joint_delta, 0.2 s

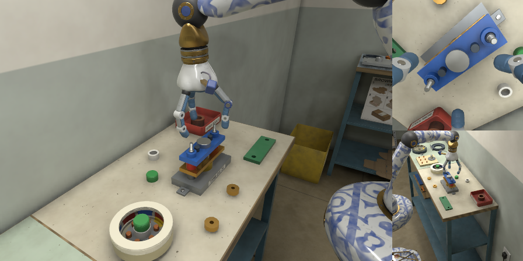R joints -4 30 13 78 -7 79 -2, 542 107 140, -9 -3 -100, 94 33 -10, 94, tips 0 -57 147, 46 27 146, -47 27 147. Torso joints 466. Base. Camera 252 610 431, 46 -75 -47, -86 -52 0

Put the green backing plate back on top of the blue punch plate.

R552449519571499475361517t500493500i509505500m492504500 B500500500
